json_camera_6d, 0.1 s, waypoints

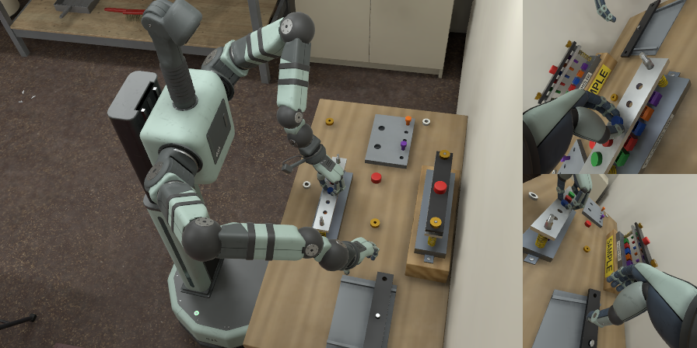R 240 221 1455, 12 61 79, 72 -60 35, 58, tips 13 4 105, 17 74 105, 3 75 106, -10 75 102. L 197 44 1656, 10 59 80, -85 -37 38, 13, tips 13 -26 104, 20 -51 105, 6 -52 105, -8 -35 50. Base. Camera 1461, -13 -61 -78
{"right": {"position": [0.240, 0.221, 1.455], "rotation": [-0.686, -0.521, 0.508, 0.717, -0.601, 0.352], "gripper": 0.058, "thumb": [0.013, 0.004, 0.105], "index": [0.017, 0.074, 0.105], "middle": [0.003, 0.075, 0.106], "ring": [-0.010, 0.075, 0.102]}, "left": {"position": [0.197, 0.044, 1.656], "rotation": [-0.516, 0.716, -0.470, -0.851, -0.367, 0.376], "gripper": 0.013, "thumb": [0.013, -0.026, 0.104], "index": [0.020, -0.051, 0.105], "middle": [0.006, -0.052, 0.105], "ring": [-0.008, -0.035, 0.050]}, "base": [0.000, 0.000, 0.000]}

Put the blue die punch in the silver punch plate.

{"right": {"position": [0.240, 0.221, 1.455], "rotation": [-0.682, -0.523, 0.511, 0.721, -0.597, 0.351], "gripper": 0.058, "thumb": [0.013, 0.004, 0.105], "index": [0.017, 0.075, 0.105], "middle": [0.003, 0.075, 0.106], "ring": [-0.010, 0.075, 0.102]}, "left": {"position": [0.197, 0.045, 1.656], "rotation": [-0.517, 0.714, -0.472, -0.851, -0.367, 0.376], "gripper": 0.000, "thumb": [0.013, -0.027, 0.104], "index": [0.020, -0.050, 0.105], "middle": [0.006, -0.051, 0.105], "ring": [-0.008, -0.034, 0.049]}, "base": [0.000, 0.000, 0.000]}
